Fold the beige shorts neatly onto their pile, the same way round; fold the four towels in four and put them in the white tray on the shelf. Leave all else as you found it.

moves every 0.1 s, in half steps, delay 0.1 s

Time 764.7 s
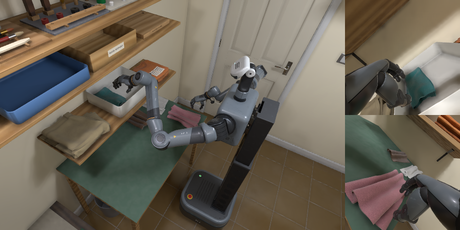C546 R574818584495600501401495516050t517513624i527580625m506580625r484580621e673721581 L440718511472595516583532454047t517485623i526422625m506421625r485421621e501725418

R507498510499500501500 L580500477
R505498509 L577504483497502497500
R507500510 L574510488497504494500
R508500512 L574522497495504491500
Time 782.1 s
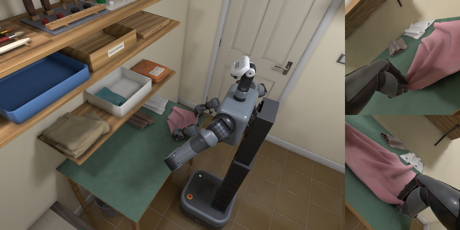C546 R578842583494600502407493536009t517530624i524555626m506557626r487553621e679748563 L531829508496600501584504446000t516460624i524444626m506442624r487451621e520760413

R507508499t501509497i499492497m500494497r500496500
Rt502522492i499484494m500489495
Rt504532486i498477491m500485494
Rt504534484i498476489m500485493
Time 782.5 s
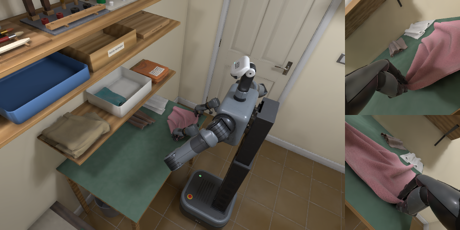C546 R578842583494600502407493536005t517534624i524554626m506557626r487548621e679748563 L532829508496600501584504446000t516460624i524444626m506442624r487451621e520760413

hold
hold
Rm500487493
Ri498477489
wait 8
R497482494500502497500 L492490491503500500500
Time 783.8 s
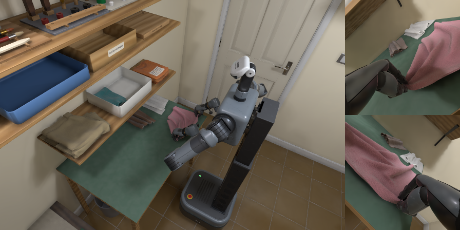C546 R578842583494600502407493536001t518536623i524552625m506554626r487548621e679749563 L532829508496600501584504446000t516460624i524444626m506442624r487451621e520760413

R486454488499502496500 L482480484
R475438485 L478474479
R472438482500500497500 L477472478
R469440482 L472470476
